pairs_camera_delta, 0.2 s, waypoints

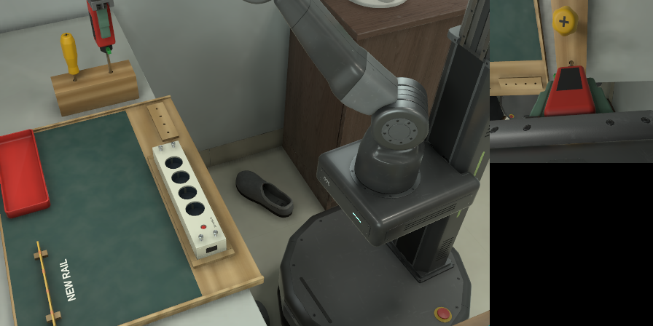R -321 -308 1312, -1 71 70, -43 -64 64, 42. Camera 910, 0 -71 -71

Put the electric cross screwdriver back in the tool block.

position x=+1 y=+15 z=+15 grip=-10
